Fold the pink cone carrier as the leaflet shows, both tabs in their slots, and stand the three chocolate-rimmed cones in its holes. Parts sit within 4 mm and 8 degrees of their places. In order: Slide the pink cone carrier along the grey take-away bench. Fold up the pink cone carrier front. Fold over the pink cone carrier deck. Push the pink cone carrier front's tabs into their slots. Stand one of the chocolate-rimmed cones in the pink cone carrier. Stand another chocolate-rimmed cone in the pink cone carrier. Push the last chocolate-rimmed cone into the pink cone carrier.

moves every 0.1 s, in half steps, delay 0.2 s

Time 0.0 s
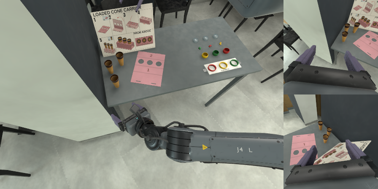C565 R477634452456557431410469532094e550537528 L478646293439554558577524559094e589573249

hold
B498504499
B494515496
B489529491
B485542487
B482549485
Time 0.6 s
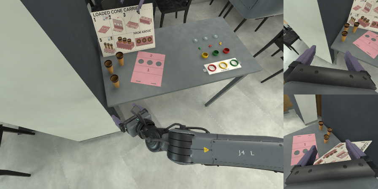C565 R480634450455558432411469533094e553537526 L479646291440554559578524558094e590573247

B480552485
B481551485
B483545487
B487535490
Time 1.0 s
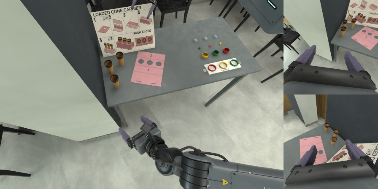C565 R496634435452558434412469537094e571537510 L489646277443554561581524554094e596573229

B492522493
hold
hold
hold
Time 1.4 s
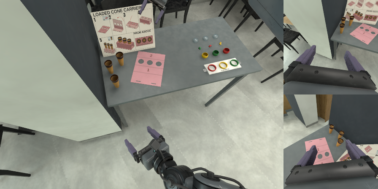C565 R506634426450557435413470540094e585537497 L494646267444555563582524552094e601573215

hold
hold
hold
R500502500500500500460 L500502502500500500460
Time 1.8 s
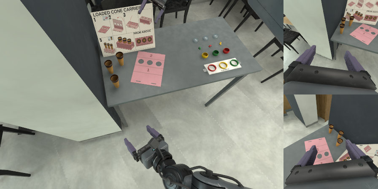C565 R505634427450557435413469540094e585537497 L493646268444554563582524552094e601573216

R502514502504500497460 L500508512500498498460
R503532504509498492460 L501516528499496496460
R505558507516498489500 L504528554499492494460
R508582511521496484460 L503540575499488492460
R510596512525496479460 L505546584498486490461
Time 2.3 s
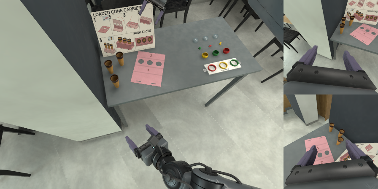C565 R506638427452561437412471538092e584539497 L493648271444555562582523553077e600575216

R510600512527496479460 L504546587500484490500
R510600512527496481460 L505548586498484488500
R510600512527496481460 L506550588498486488500
R510600512527496479460 L504548589498486490500
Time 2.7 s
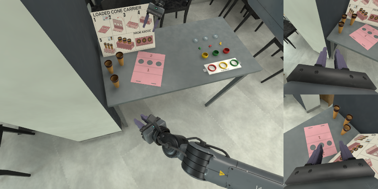C565 R508661430465579450407478530051e582560496 L494659291442561554576517563024e594585223

R510598512527496479471 L505548586498484490500
R511598514529496479500 L506548588498484490500
R511598514529496479500 L506550588498486488500
R510592512527496481500 L505548586498486488500
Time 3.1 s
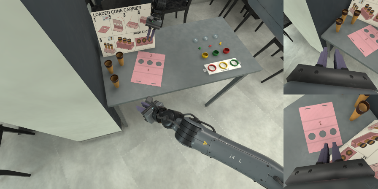C565 R510680432478590463404486524014e578576491 L495668309442566548571512570024e589593230

R510582512523496484500 L505548586498484490500
R508560511518496487500 L506548588498484490500
R503536508511498492500 L506548590498486490500
R501516504506500497500 L506548588498486490500
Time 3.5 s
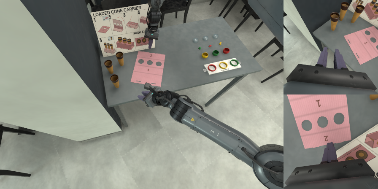C565 R513703435495598483402498518000e569593478 L497681331442572539562507578024e581606248

L506548588498484488500
L508548588498484488500
L506546588498486490500
L507546584498486490500
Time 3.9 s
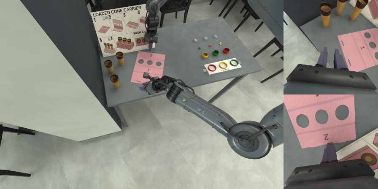C565 R513706436497599486402500518000e568595476 L498690348444576533554503584024e578612263

L506542576498488490500
L504530556499490494500
L502518534499494496500
L502508514
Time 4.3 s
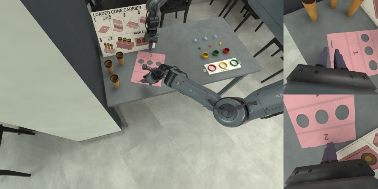C565 R513706436497599486402500518000e568595476 L500700367448581526545501589024e575617285

hold
hold
hold
hold
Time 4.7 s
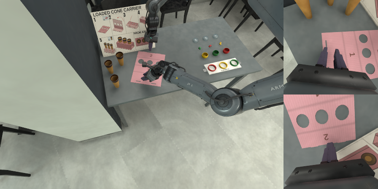C565 R513706436497599486402500518000e568595476 L500703371448582524543500590024e575617292

hold
hold
R498500502
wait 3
L500510502
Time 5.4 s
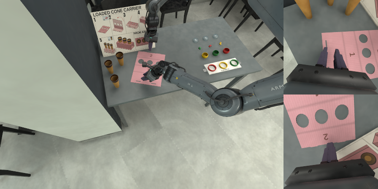C565 R513706436497599486402500518000e568595476 L500703371448582525543500590024e575617292

L499522504
L500532510
L498536511
L499528506
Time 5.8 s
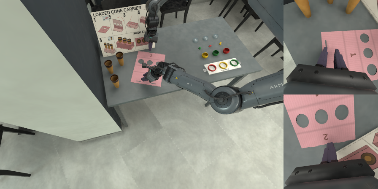C565 R513706436497599486402500518000e568595476 L500706372448582525543500590024e575617294

L500518502
L500514500
L500510498
L501508496
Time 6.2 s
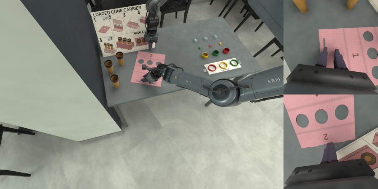C565 R513706436497599486402500518000e568595476 L500712373448582525543500590024e575617300

L504508489
L506508479
L508508468
L510508466500498498500
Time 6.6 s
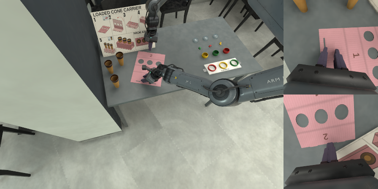C565 R513706437497599486402500518000e568595476 L500712373448582525543500590024e575617300

L510508466
L510508466
L510508468
L509508474
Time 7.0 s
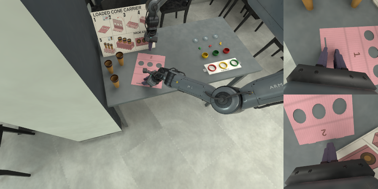C565 R513706436497599486402500518000e568595476 L501712367448582525543499590023e576618294

L509508480
L506508487
hold
hold
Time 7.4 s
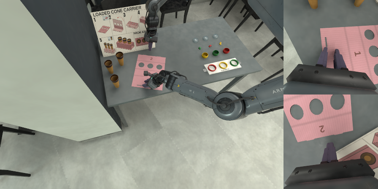C565 R513706436497599486402500518000e568595476 L502712363448581525543499590023e577618288

R499508496506500499500 L501508496
R497518492514498498500 L500508498
R492526491522496496500
R489528494526496495500
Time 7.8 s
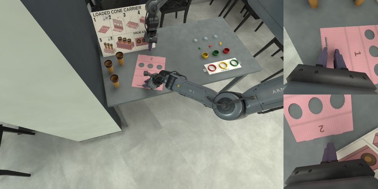C565 R513707436498599489402500518000e568595475 L502712363448582525543499590024e577618288

R493524493520498496500
R497516496510500498500
R498512502504500499500
R498510500
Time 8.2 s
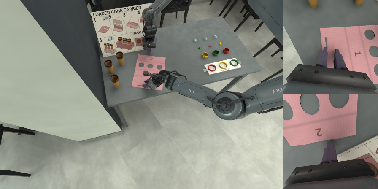C565 R511713434501600504401500515000e562601467 L502712363448582525542499591024e577618289

R502508498
R502506500
hold
hold
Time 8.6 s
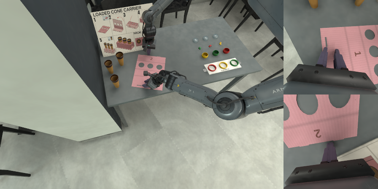C565 R511714434501600505401500515000e561602465 L502712363448582525542499591024e577618289

R499502496 L502510498
R499502492
R499502486 L502512498
R499502484
R499502484
R497500482
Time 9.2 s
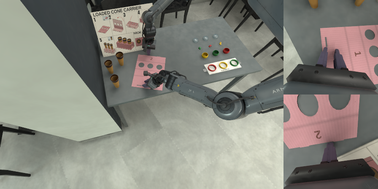C565 R511714433501600506401500515000e561602464 L502712363448582525542500591024e577618289

R497496482
R499488482 L502512500
R499482486
R499480486 L502512502
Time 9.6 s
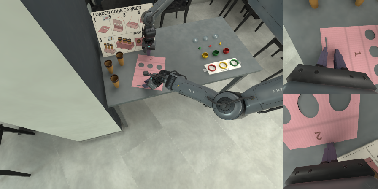C565 R510714432501600507401500516000e560603463 L502712363448582524542500591024e577618288

R499476484
R499470482
R498464480
R498460478
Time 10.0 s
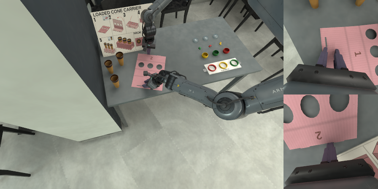C565 R510710432501600507401500516000e560601465 L502712363448582524542500591024e577618289

R495458474490500502500
R497456470484500503500
R496454464478500502500
R494456458472498503500
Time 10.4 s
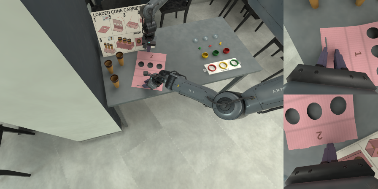C565 R510701429501600505401500516000e560598468 L502712363448582524542500591024e577618289

R494460454466500504500
R494464454462500505500
R493468452463500507500
R491472453463500507500
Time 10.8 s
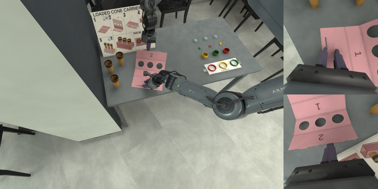C565 R508691420498598482401501515000e564593475 L502712363448582524542500591024e577618289

R491478451460500505500
R491484451460500505500
R491488449463500507500
R490492447463500507500
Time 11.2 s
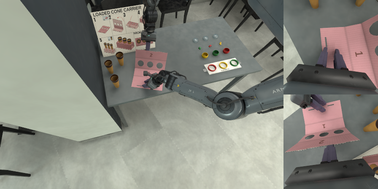C565 R506685409494589455401500515000e568593477 L502712363448582524542500591024e577618289

R490498447462500505500
R490504447462500505500
R491508451463500507500
R494512454463500507500
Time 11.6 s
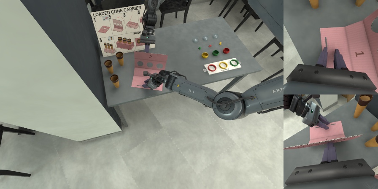C565 R504684399490575434401500515000e570597475 L502712363448582524542500591024e577618289

R493514459462500505500
R493516461462500505500e483528460
R491516463464502504500e474520460
R494514467464502504500e473520452
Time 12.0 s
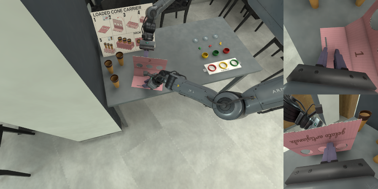C565 R502686388488552416401500515000e569604468 L502712363448582524542500591024e577618289

R496512468463500507500e474524444
R497512470465500506500e474528434
R495510474468500504500e477530427
R499510482472500503540e482528424
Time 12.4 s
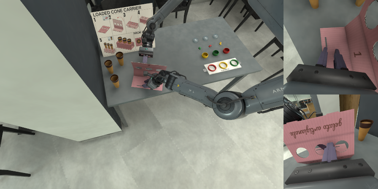C565 R501689380485525404401500515000e563609457 L502712363448582524542500591024e577618289

R502510498480502502540
R504508513490500500540
R507508529494500501540
R506508535496500501540e504506491
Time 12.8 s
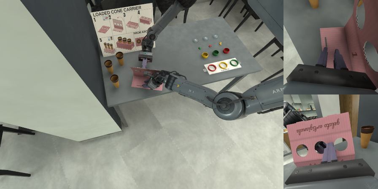C565 R500690377485503401401500515000e559615442 L502712363448582525542499591024e577618289

R506508531498500500531e506504497
R504506524e506502497
R501502514e504500499
Re500498502
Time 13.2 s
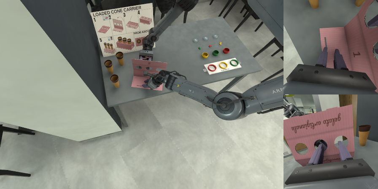C565 R501692384485500401401500515055e559616439 L502712363448582525542500591024e577618289

hold
hold
R500500502500500498460
R500500502500500498460
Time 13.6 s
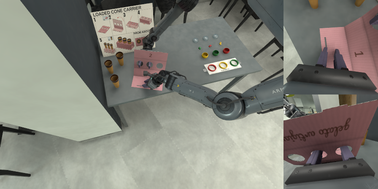C565 R501692385485500401401499515057e559616439 L502712363448582525542500591024e577618289

R502500502500500500460
hold
hold
R500500502502500500460
